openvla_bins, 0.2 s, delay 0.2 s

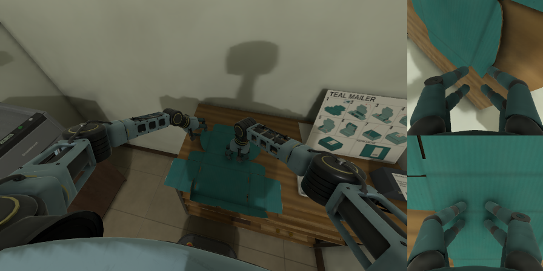R 161 104 766, 0 61 79, -97 -18 14, 31, tips 18 -22 131, 19 25 131, -19 24 131, -19 -27 131. L -10 -34 817, 54 19 82, -79 45 41, 29, tips 18 27 133, 19 -18 131, -19 -18 131, -19 18 131. Base. Camera 1547, 0 -61 -79

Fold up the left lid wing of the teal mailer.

128 128 128 128 128 128 82 128 127 128 128 128 128 128 129 128 128 129 128 128 128 128 128 128 128 26 128 127 128 128 128 128 128 128 128 128 128 128 128 128 128
